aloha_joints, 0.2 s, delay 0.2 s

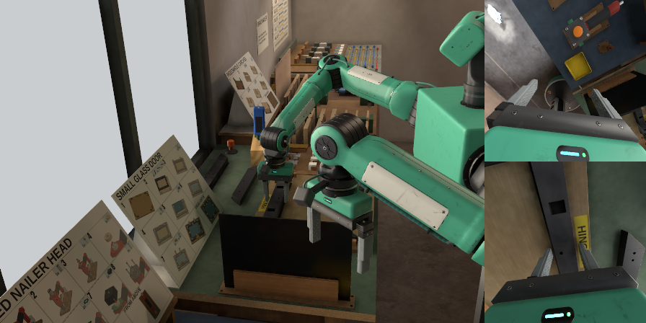R joints 105 56 -123 111 -89 68 -24, 532 -315 22, 0 0 -100, 97 -24 0, 54. L joints 118 74 -91 111 -72 111 -106, 462 420 308, -1 0 -100, 56 -83 0, 110. Torso joints 570. Base. Camera 602 1172 821, 2 -91 -41, -100 0 -6
[2.056, 1.287, -1.584, 1.937, -1.263, 1.942, -1.844, 1.00, 1.838, 0.981, -2.149, 1.932, -1.555, 1.187, -0.421, 0.49, 0.570, 0.000, 0.000, 0.000]

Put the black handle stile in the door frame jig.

[2.056, 1.287, -1.584, 1.936, -1.263, 1.942, -1.845, 1.00, 1.885, 1.000, -2.119, 1.935, -1.512, 1.249, -0.284, 0.49, 0.570, 0.000, 0.000, 0.000]
